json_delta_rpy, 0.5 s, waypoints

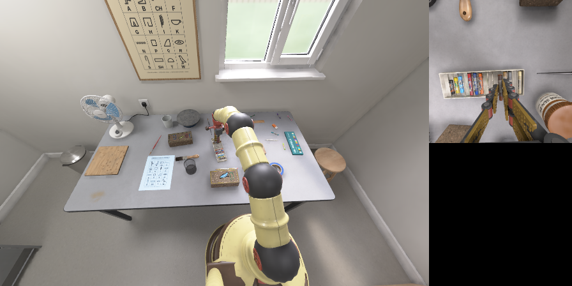R 778 127 59, 0 0 -100, 98 18 0, 10. Base. Head -3 53. Camera 56 190 992, 60 -3 -80, -5 -100 0

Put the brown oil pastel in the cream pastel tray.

{"arm": {"position": {"x": 0.0, "y": 0.0, "z": -24.0}, "rotation": {"roll": 0.2, "pitch": 0.4, "yaw": 0.7}, "grip": 0.15}, "base": {"forward": 0.5, "left": -0.3, "turn_left": 0.0}}
